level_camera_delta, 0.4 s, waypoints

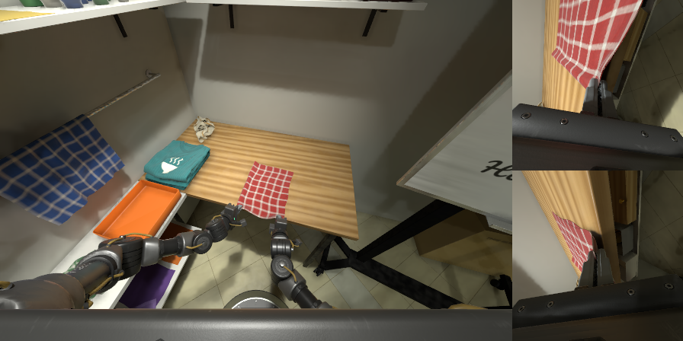R 110 786 376, 9 53 85, -14 85 -51, 3. L -84 786 433, 36 52 77, -14 85 -51, 3. Base. Head 0 49. Camera 807, 0 75 66, 100 0 0

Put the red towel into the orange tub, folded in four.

R495346534513493498498 L490346508512492499497 B500500500
